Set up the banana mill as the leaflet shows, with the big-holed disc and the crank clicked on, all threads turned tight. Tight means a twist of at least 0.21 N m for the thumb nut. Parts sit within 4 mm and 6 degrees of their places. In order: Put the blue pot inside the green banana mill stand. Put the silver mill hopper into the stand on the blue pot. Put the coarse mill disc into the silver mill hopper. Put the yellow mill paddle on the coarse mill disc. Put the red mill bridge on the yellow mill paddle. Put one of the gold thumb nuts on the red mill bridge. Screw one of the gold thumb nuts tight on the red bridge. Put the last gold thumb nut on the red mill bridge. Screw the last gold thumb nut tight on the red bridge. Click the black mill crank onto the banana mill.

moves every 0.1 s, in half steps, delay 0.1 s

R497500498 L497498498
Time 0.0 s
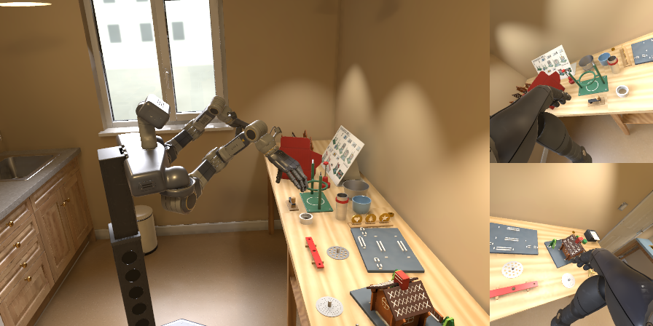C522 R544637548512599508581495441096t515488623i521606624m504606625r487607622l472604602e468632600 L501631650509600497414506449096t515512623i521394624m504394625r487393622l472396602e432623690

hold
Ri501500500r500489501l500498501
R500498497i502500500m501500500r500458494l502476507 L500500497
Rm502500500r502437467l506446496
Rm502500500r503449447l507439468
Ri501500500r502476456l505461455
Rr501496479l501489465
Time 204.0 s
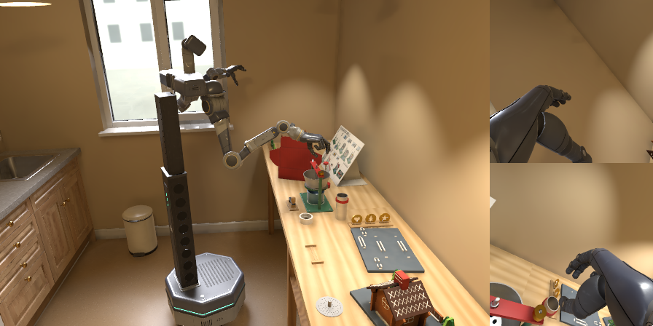C522 R594651664546589492587454484041t514519624i524575626m506575625r490541566l478539560e480658662 L492583878556564552453576456096t515512623i521394624m504394625r487393622l472396602e390620846

R494468501500510467500
R494468501500508467500
R494470498500508470500
R494476498502508474500
R496482499500506480500
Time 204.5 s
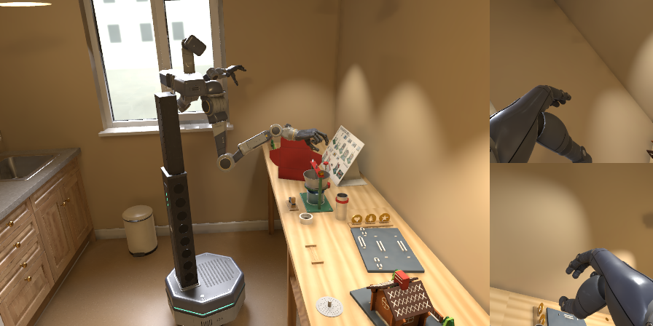C522 R594642664568572488568431477041t514519624i524575626m506575625r490541566l478539560e473662672 L492583878556564552453576456096t515512623i521394624m504394625r487393622l472396602e390620846

R498488499501504486500
R500492497
hold
hold
hold
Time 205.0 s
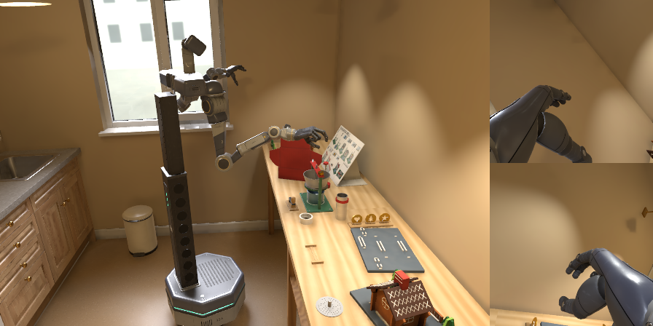C522 R594639664574566486562425475041t514519624i524575626m506575625r490541566l478539560e472663674 L492583878556564552453576456096t515512623i521394624m504394625r487393622l472396602e390620846

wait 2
B499498500
B497494501
B495490503
B493485504
B491481504
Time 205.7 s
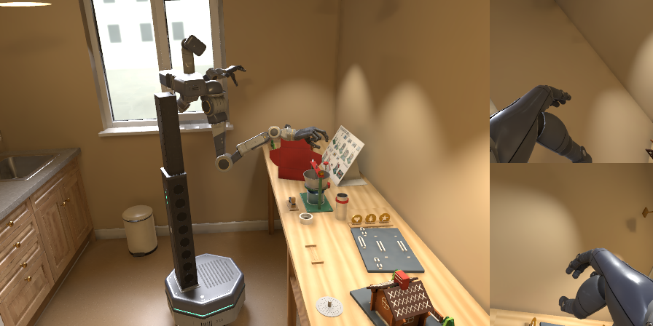C522 R595639662574566487562425475041t514519624i524575626m506575625r490541566l478539560e472663670 L490583874556565552453576456096t515512623i521394624m504394625r487393622l472396602e389620842

B489477505
B487473506
B486469508
B484465509
B482462509
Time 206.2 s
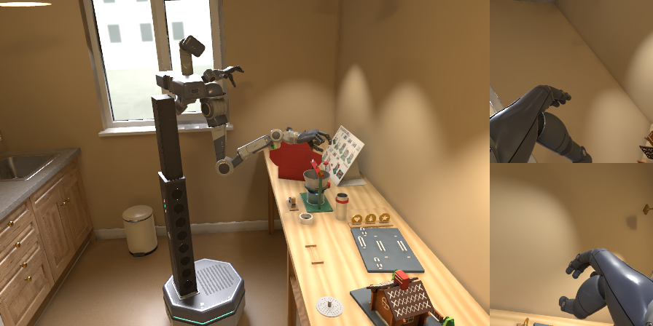C522 R596639650574566488562425476041t514519624i524575626m506575625r490541566l478539560e473663658 L487583861555564554454576455096t515512623i521394624m504394625r487393622l472396602e387620828

B480459509
B479455510
B478452512
B476449513
B475446513
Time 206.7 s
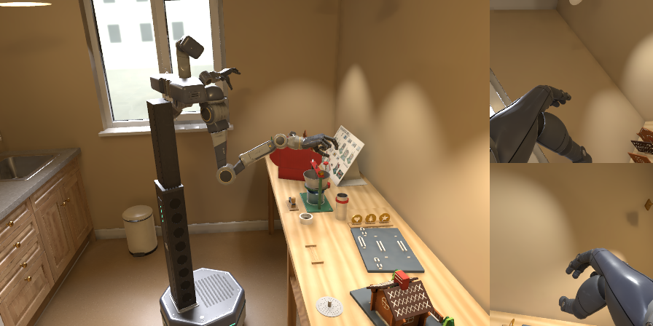C522 R600639628575566492563425479041t514519624i524575626m506575625r490541566l478539560e477663628 L482583833552564556456576453096t515512623i521394624m504394625r487393622l472396602e383620794

B474444513
B473442513
B472440514
B471437515
B470436515
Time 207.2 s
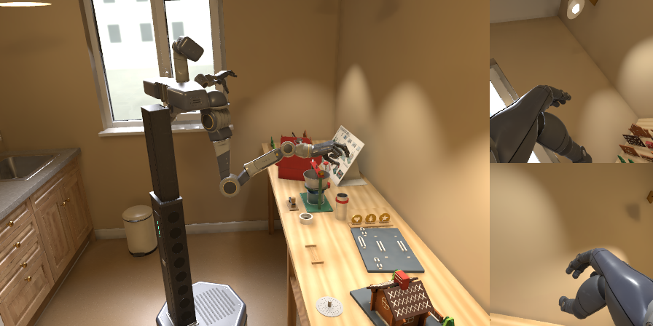C522 R606639602575566496564425483041t514519624i524575626m506575625r490541566l478539560e484663595 L477583801549564559459576451096t515512623i521394624m504394625r487393622l472396602e380620756

B470435515
B470434516
B469433516
B469433516
B469433516
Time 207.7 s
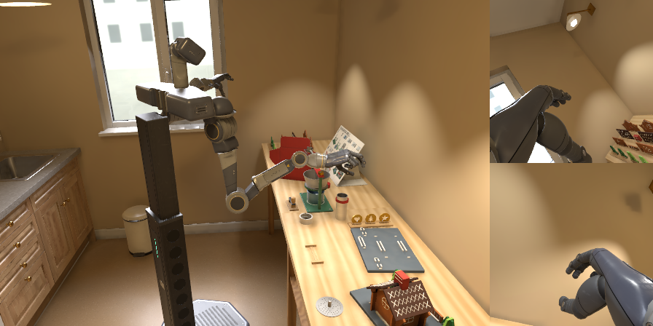C522 R615639573575566500565426487041t514519624i524575626m506575625r490541566l478539560e493663559 L474583763545564562462576448096t515512623i521394624m504394625r487393622l472396602e380620714

B469432516
B469433516
B469434516
R498500499 B469434515
B470435515
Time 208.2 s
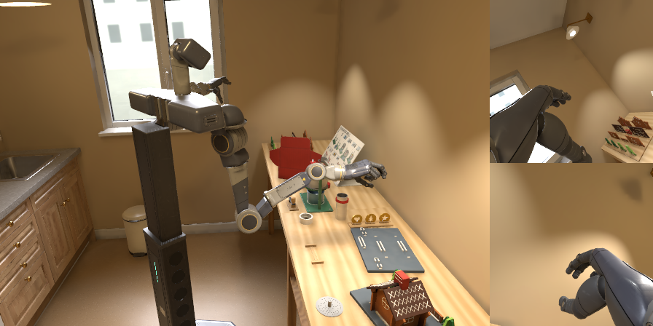C522 R624639547575566505566426490041t514519624i524575626m506575625r490541566l478539560e502663530 L473583730542564564464576446096t515512623i521394624m504394625r487393622l472396602e382620679

B471437515
B472439514
B473441514
B474443514
B474445513
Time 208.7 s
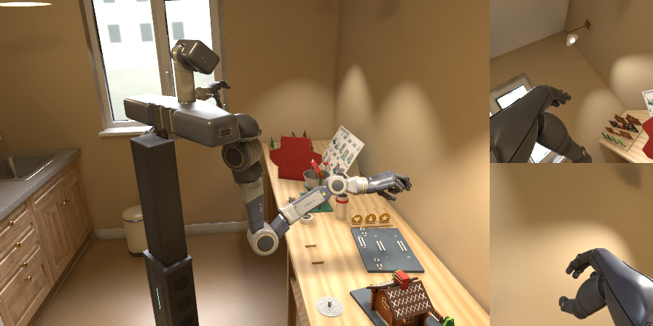C522 R637640519575566509567426494041t514519624i524575626m506575625r490541566l478539560e517663492 L475583692538564566468576444096t515512623i521394624m504394625r487393622l472396602e387620632

B475448512
B477451512
B479454511
B480457510
B482461509
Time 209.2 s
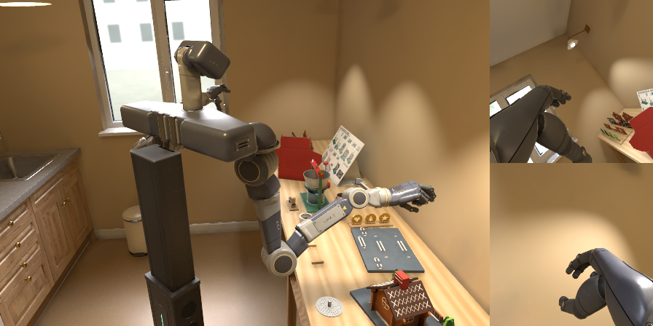C522 R646640499574566513567426497041t514519624i524575626m506575625r490541566l478539560e528663467 L477583665535564568470577443096t515512623i521394624m504394625r487393622l472396602e392620601

B483465509
B485468508
B486472507
B488476505
B490480504
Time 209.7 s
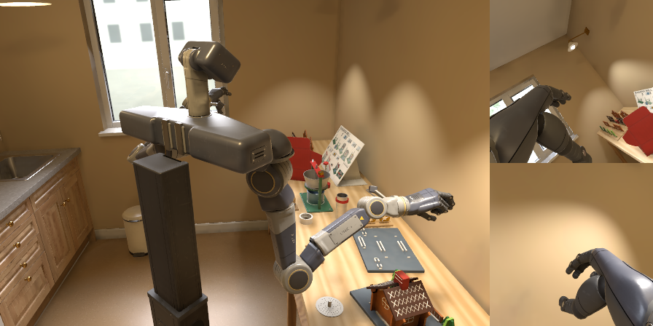C522 R653640487574566515567426499041t514519624i524575626m506575625r490541566l478539560e535663451 L479583648533564569472577442096t515512623i521394624m504394625r487393622l472396602e395620582

B493483504
B495488503
B497492502
hold
hold
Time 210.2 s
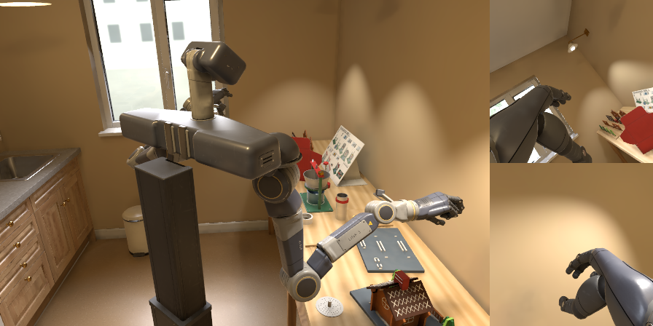C522 R656640483574566515567426500041t514519624i524575626m506575625r490541566l478539560e538663446 L480583642532564569472576442096t515512623i521394624m504394625r487393622l472396602e397620575

hold
hold
hold
hold
hold
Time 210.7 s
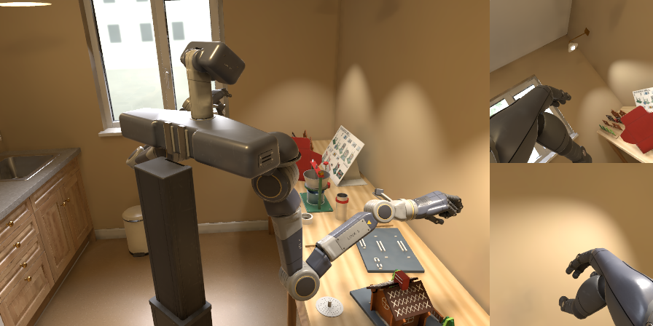C522 R655639483574566515567425500041t514519624i524575626m506575625r490541566l478539560e538663446 L480583643532564569473576442096t515512623i521394624m504394625r487393622l472396602e397620575

hold
hold
hold
R498500499 L497500498
R498510496e500510500 L498508496e502510501
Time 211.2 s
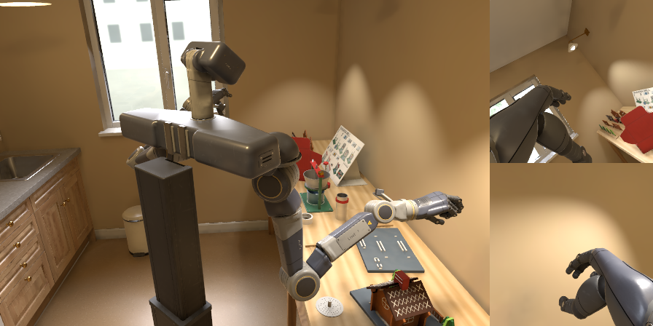C522 R655639484574566515567425500041t514519624i524575626m506575625r490541566l478539560e538663446 L480583643532564569473576442096t515512623i521394624m504394625r487393622l472396602e397620575

R498524496e500524500 L500522497e502524501
R500536497e503536500 L500534497e502536501
R501544498e499542502 L500544497e501546498
R498550499e496542502 L500550497e501552496
R498546499e497542500 L498546499e501546498
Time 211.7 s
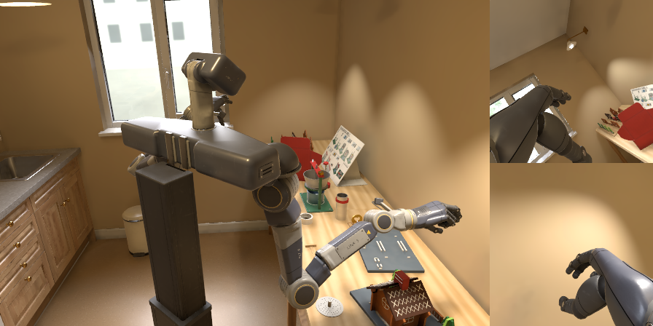C522 R655650483574566515567426500041t514519624i524575626m506575625r490541566l478539560e537672446 L480594642532564569472576442096t515512623i521394624m504394625r487393622l472396602e397631574

R498542496e500542500 L498542496e500544500
R498540496e502542501 L498540496e502542501
R500538497e503542500 L500538497e502540501
R498536499e503540500 L500538497e500538503
R498540499e503540500 L500540497e500540500
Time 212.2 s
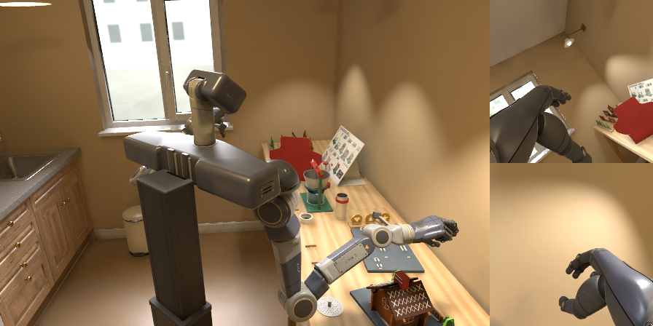C522 R655661483574566515567425500041t514519624i524575626m506575625r490541566l478539560e537682446 L480604642532564569473577442096t515512623i521394624m504394625r487393622l472396602e397640574

R498542499e500540500 L498540499e500542500
R500540497e503540500 L497538498e502540501
R500538497e503540500 L498536496e500540503
R500534497e504540498 L500534497e500536503
R500526497e508538496 L500528497e500528507
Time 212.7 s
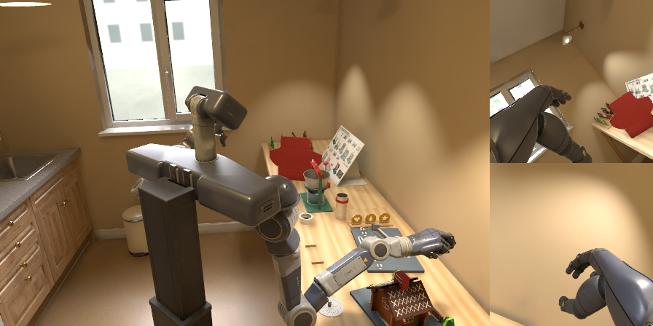C522 R655673483574566515567425500041t514519624i524575626m506575625r490541566l478539560e537695446 L480616642532564569472576442096t515512623i521394624m504394625r487393622l472396602e397654574

R500514497e507526498 L500514497e500516507
Re503510500
hold
hold
hold
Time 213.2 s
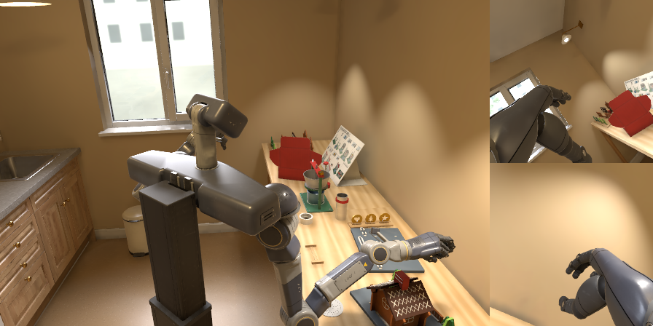C522 R655674483574566515567425500041t514519624i524575626m506575625r490541566l478539560e538698446 L480618642532564569472576442096t515512623i521394624m504394625r487393622l472396602e397655575

hold
R512518481500502510500
R528536464500506523500
R538544451500508530500
R540550448500508533500
R543552444500508533500
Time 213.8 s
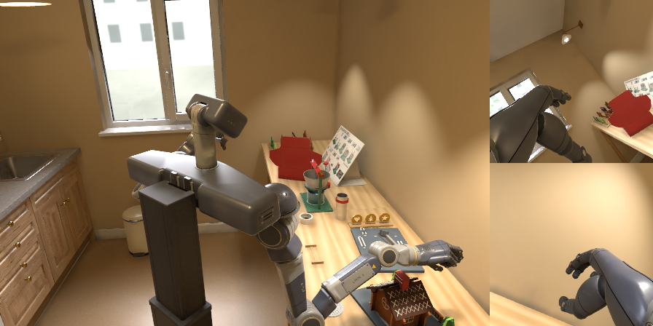C522 R661683476562578512578438497041t514519624i524575626m506575625r490541566l478539560e546695442 L480618642532564569472576442096t515512623i521394624m504394625r487393622l472396602e397656575

R543552444500510533500
R541552446497510533500e556468473
R541550446497510533500
R543550444497510533500
R542552449497510533500
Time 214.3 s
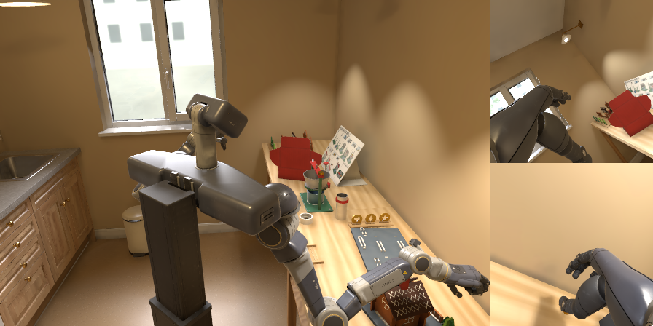C522 R672698460535593506593466489041t514519624i524575626m506575625r490541566l478539560e562687436 L480618642532564569472576442096t515512623i521394624m504394625r487393622l472396602e397656575

R543554447496510532500
R542552449497510530500
R538548451496510528500
R533542457496508525500
R523532467497506520500
